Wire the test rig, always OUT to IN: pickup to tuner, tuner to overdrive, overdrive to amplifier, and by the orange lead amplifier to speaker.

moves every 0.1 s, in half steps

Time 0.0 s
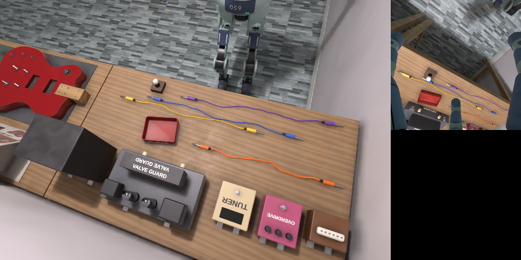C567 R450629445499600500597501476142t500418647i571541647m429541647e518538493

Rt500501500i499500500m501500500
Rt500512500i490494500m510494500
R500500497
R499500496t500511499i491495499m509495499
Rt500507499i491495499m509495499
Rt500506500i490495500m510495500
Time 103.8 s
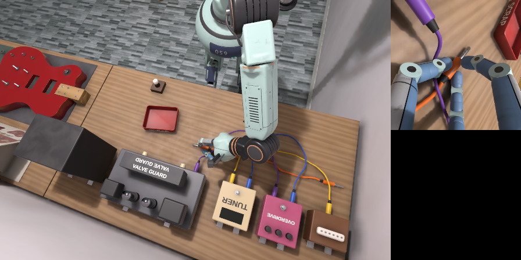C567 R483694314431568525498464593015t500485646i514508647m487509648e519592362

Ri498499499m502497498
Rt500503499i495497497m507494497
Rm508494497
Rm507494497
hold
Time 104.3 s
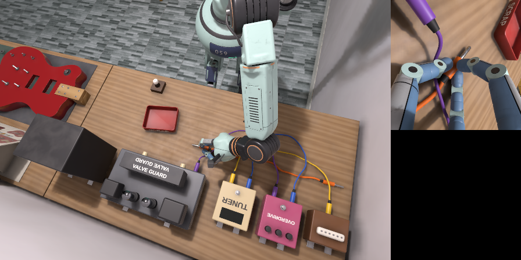C567 R483694313431568524498464593009t500486646i508505644m489509647e519592362

hold
R503502500t500506498i496497498m509492495
R501496502t500509496i492495496m513490492
R497484503m513490492
R490468503500498500500i493496496m513490492
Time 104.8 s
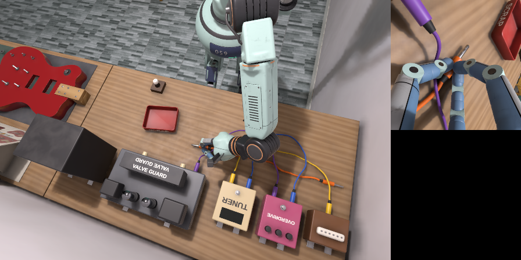C567 R483691314431568525497464593000t500489645i504501642m493507645e519591363

R475452508500494500500t500507497i497499499m509491495
R459448516500488500500t500504498i498501499m506495496
R443456522501478502500t500505498i497500499m507494496
R433468525501470502500t500499501i504504503m499499500
R432480528500464500500t500502499i499501501m504497498
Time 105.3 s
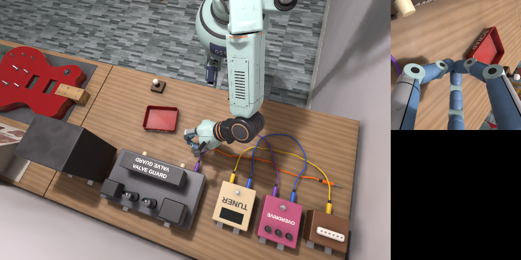C567 R468680319428568511480464591001t500489646i506502644m493504645e513576370

R437490527500462500500t500506497i494498498m509495495
R441496523500464500500t500501500i501502501m501500500
R446498522500464500500i500501500m501499499
R447500521500464500500t500501500
R450500521500464500500t500499501i502502502m497502501
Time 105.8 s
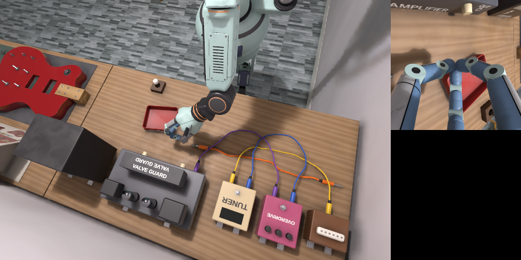C567 R454680323428568488452464580001t500490646i508503645m493503645e505565380

R450500521500464500500
R450500521500462500500
R449500520500462500500
R453500519500466500500
R472500510498480501500
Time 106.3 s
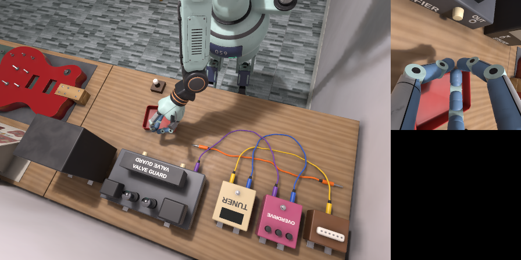C567 R440680329437568464427464559005t500489647i509505647m491505646e495559388

hold
R502500499501498502500
hold
R500500500500500500500
hold
hold
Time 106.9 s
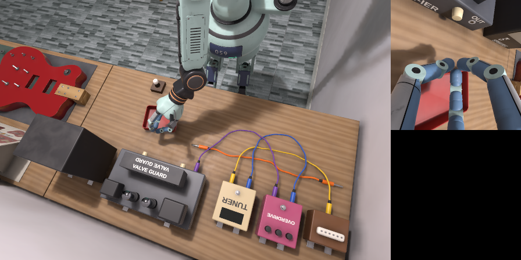C567 R440680329437568463427463557005t500489647i509505647m491505646e494559388

R522496492500506500500t500490500i509505500m492505500
R545492483500512500500m491505500
R566490473498522501500
R576488470498530501500
R579488470501534502500
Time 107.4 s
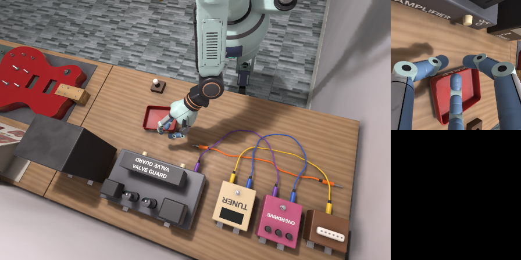C567 R451678325432567470435464566024t500480647i517510647m483510646e503560385

R575488471501536502500
R572490473500538500500
R569490473500538500500
R569494473500536500500
R572496473500536500500
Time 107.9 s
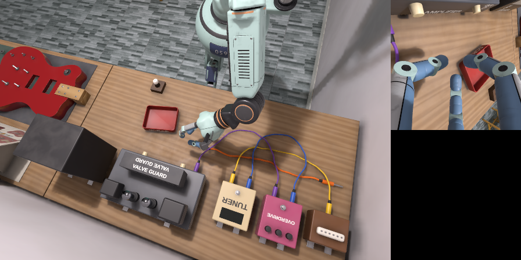C567 R472675317426567498464463585026t500479647i518510647m482510646e515568377

R573500472500536500500
R576506470501536502500
R579518470501534502500
R581526471500528500500
R566528476500516500500
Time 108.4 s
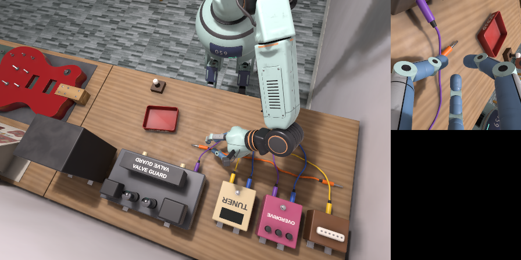C567 R494678310428566521493462592026t500479647i518510647m482511646e526585366

R548524483500506500500
R526516491
hold
hold
hold
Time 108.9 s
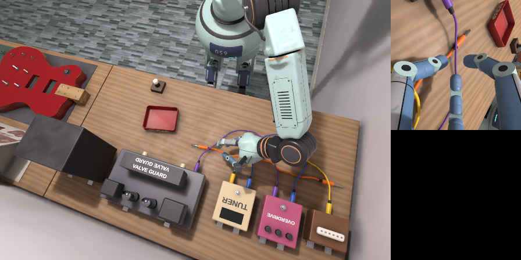C567 R501681308429566523495462592026t500479647i518510647m482511646e529591364

hold
R483504504
R467508510
R452512514498498501500
R442514518498496501500
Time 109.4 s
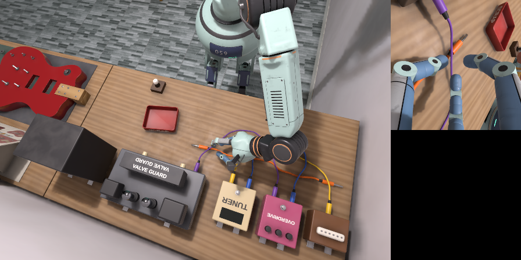C567 R494683310429566523495463593026t500479647i518510647m482511646e526589364

R433518523500494500500
R428520524500494500500
R445532518500496500500
R469540510
R496538501
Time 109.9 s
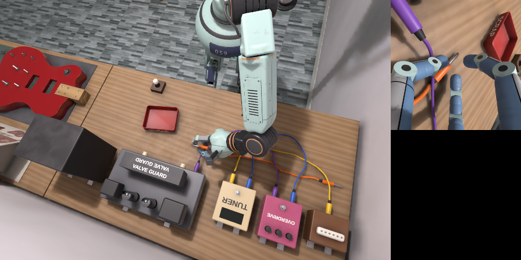C567 R479690315428566520491463592026t500479646i518510647m482511646e518588364

R515526496
R522516495
R519510497
R512508498t500504501i495497500m504497501
Rt500500501i498499499m500499500
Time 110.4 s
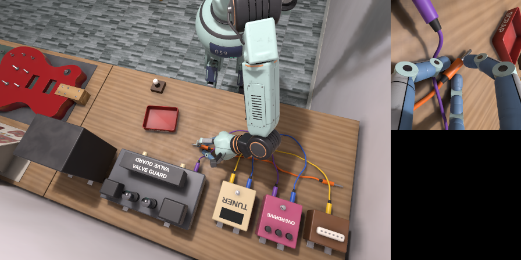C567 R483694313427566520491463593022t500483645i517510647m484511646e520591363

Rt500501500i494497498m503496499
Rt500502500i494497498m504496498
hold
Rt500501500
Rt500501500m503497499
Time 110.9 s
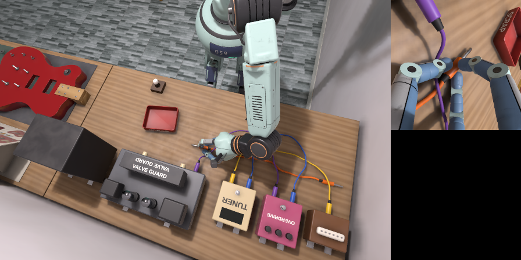C567 R483694313427566520491463593012t500486645i510506645m487509646e521591362

Ri499499500m503496499
hold
R501502502t500503499i498499499m505495498
R501500502t500504499i496498498m506495497
R500496503
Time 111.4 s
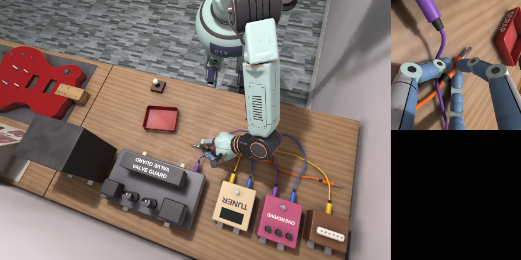C567 R483694313428566520491463592009t500486646i508505644m488509646e521591363

R495484504m506495497
R487472503t500505498
R474468506t500503499i500500501m504496498
R467472510
R477482507
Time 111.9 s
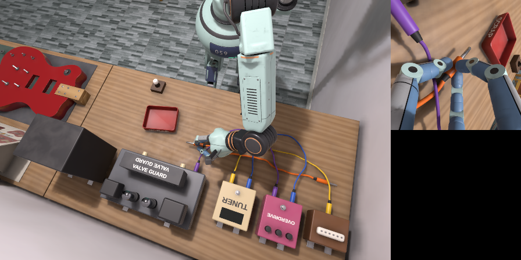C567 R478688315428566520491463592009t500486646i507504644m488509646e518585365

Rt500504498
hold
hold
hold
R500498500t500504498i498499499m505495497
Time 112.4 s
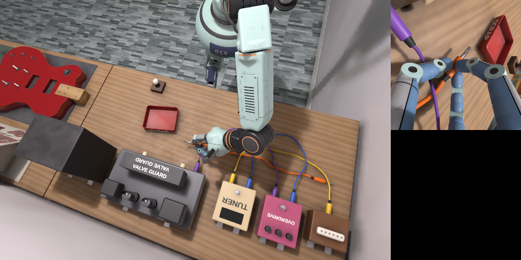C567 R477687315428566520491463592009t500486646i508504645m488509646e517585365

R498494501t500505497i497498498m506494496
R490484503
R478474508500498500500t500505498
R458470515500492500500i498499499
R441474523500484500500
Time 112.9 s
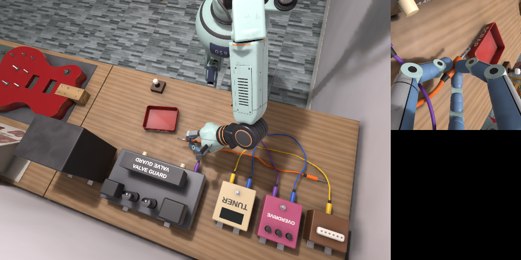C567 R470681317427566517487463592008t500486646i507504644m488509646e515580368

R429482528500476500500
R429490528500468500500
R437496527500464500500
R443498525500462500500t500506497m506495496
R447498524500462500500i499499499m506495497
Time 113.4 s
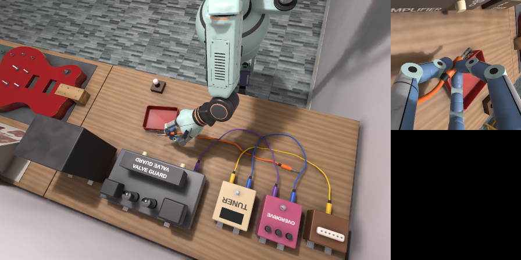C567 R453679324425566493459462583008t500486646i507504644m489508646e506567377

R450498521500464500500
R450500521500464500500
R450500521500462500500
R453500522500462500500
R454498520500462500500
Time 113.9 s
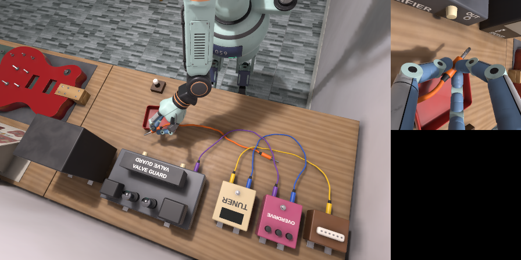C567 R440679329432566468433463564008t500486646i507504644m489509646e496561386

R454500520500462500500
R451500520500464500500
R451500520501462502500
R450500518501462502500
R450498518500462500500
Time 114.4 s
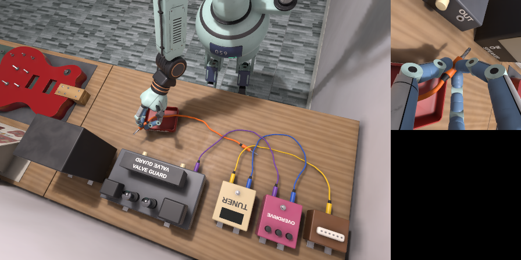C567 R427679333447566447415462538008t500486646i507504644m489509646e484558394

R449498520498462501500
R447500518498462501500
R443502519500462500500
R440502522501462502500
R434502524501462502500
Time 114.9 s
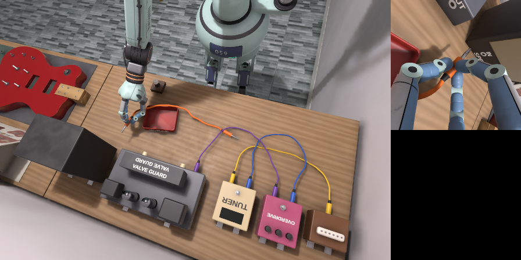C567 R412679338468566432408462507008t500486646i507504643m489509646e469560402

R424506528500464500500
R419512529500468500500
R425524513500480500500
R440534493
R464532476i499500500m506493496
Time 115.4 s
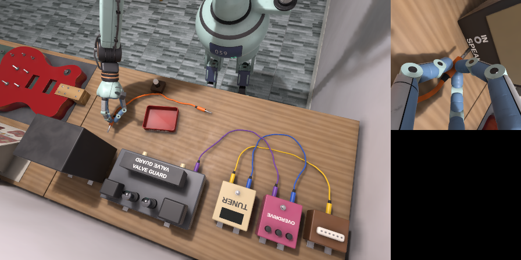C567 R394685341481566427408463490008t500486646i507504643m489509646e453571406

R481526471t500507497i498499499m507493495
R493514482t500506497i499500500m506493496
hold
Rm505494497
hold
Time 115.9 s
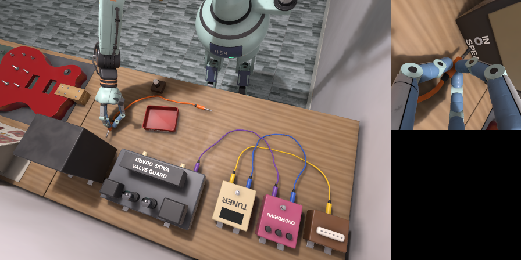C567 R393688338481566427408463490007t500486646i507504644m489509646e451575404

R500500497
R497498484498502501500
R495496473498506501500
R496496480
R499498493
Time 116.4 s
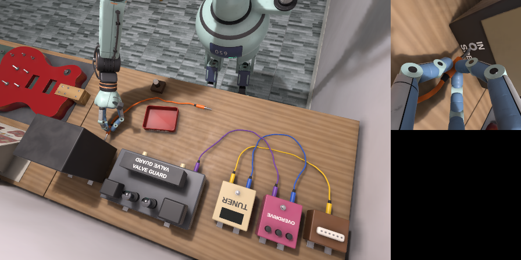C567 R392687334479566428408462493008t500486646i507504644m489509646e451576402

hold
hold
R498500494
R497500490
R494500487
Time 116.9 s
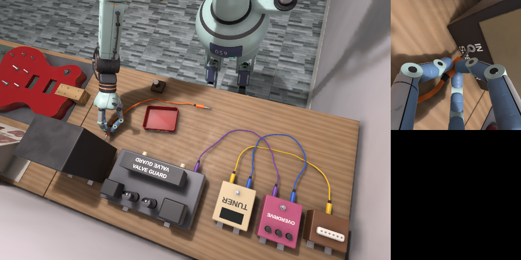C567 R391687333479566428408462493008t500486646i507504644m489509646e451576402

R494500487i500500501m506493496
R496500485
R497500487
R498500491
hold
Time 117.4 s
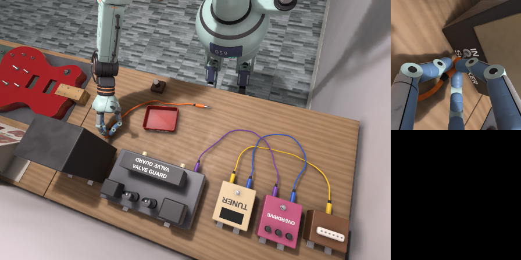C567 R390687330479566428408462493008t500486646i507504645m489508646e451577400

Ri499499498
R499500498t500507497i498498498m508493496
R499502498497500500500t500506498m506495497
R501506502490502503500t500502499i500500501m502498499
R503510503481502505500t500499500i502501501m499501500
R502512506477504507500
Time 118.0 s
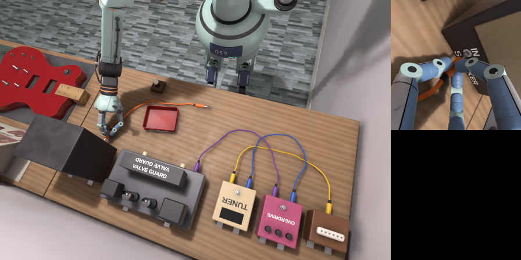C567 R390688330476558422409459498010t500485647i507504644m488509646e450579400

R501514507477504507500
R501514507477504507500t500499500i502501501m499500500
R502514506478504508500i500501500
Rm499500500
R501506502496500501500m500499500
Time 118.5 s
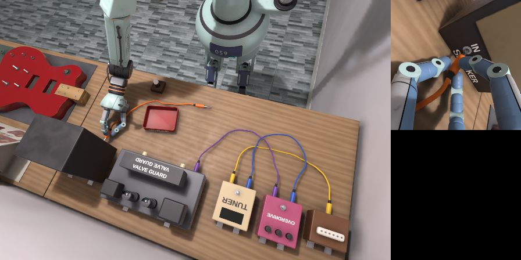C567 R391690331470543415411454508015t500484647i512506646m487509646e446585400

Ri496499498
hold
Rt500505500i499501500m503497501
Ri500501500
Rt500505500m503497500
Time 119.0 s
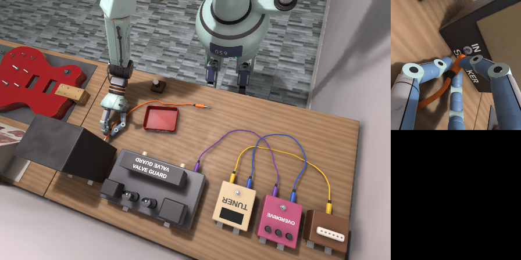C567 R391690332471542414411455508013t500487647i514507646m488508648e446586400

Rt500507496i489494495m509494494
Rt500521486i471484479m527484478
Rt500531476i461478463m537478462
R499502498t500534473i459477456m539477457
R498500494t500534473i457476453m540476455
R497498490m539476456
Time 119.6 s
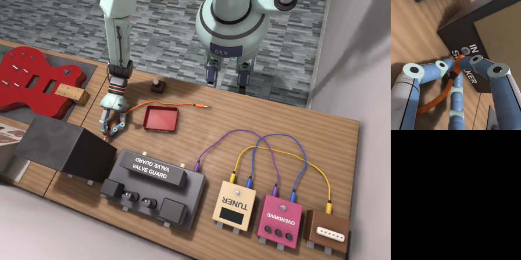C567 R390689331471541414411454508008t500490645i512507646m491508645e446586400

R495500481t500532474
R491502474
R490504469
R491504468i459477455
R489504462t500534473i459477456
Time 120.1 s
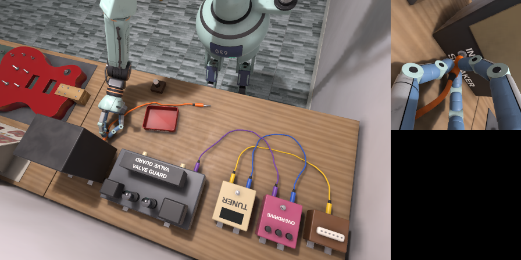C567 R389689329471542414411455508008t500489645i511506645m489506645e446586399

R486504459
hold
R495504478i461478458m541478456
hold
hold
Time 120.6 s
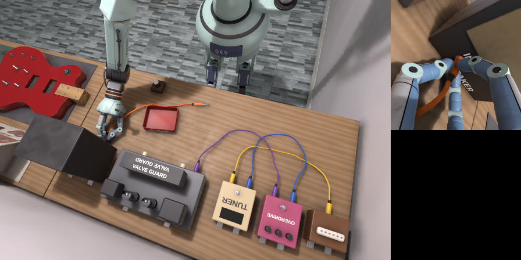C567 R389689326471542414411455508008t500488645i510505644m488505645e446587398

R498504491
R501504502
R503504503
Rt500527481i467481470m534481469
Rt500510495i487492492m514492492
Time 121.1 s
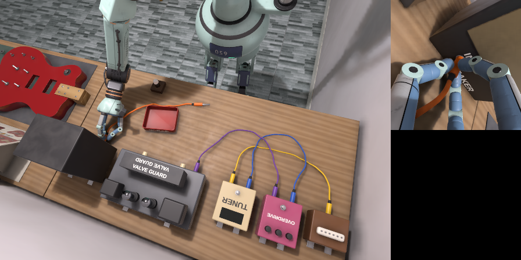C567 R389689326471541414411454508008t500489645i510506645m489505645e446587398

Rt500499500i501500500m499500500
Rt500497500i503501500m498501500
Rt500495500i504502500m496502500
Rt500493500i506503500m494503500
Rt500494501i507504501m495503500
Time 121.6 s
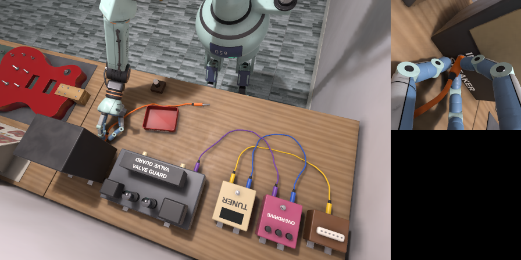C567 R389689326471542414411455508016t500484645i514508645m485507646e446587398

Ri504503502m497503501
hold
Ri500500501
hold
hold
R504480515
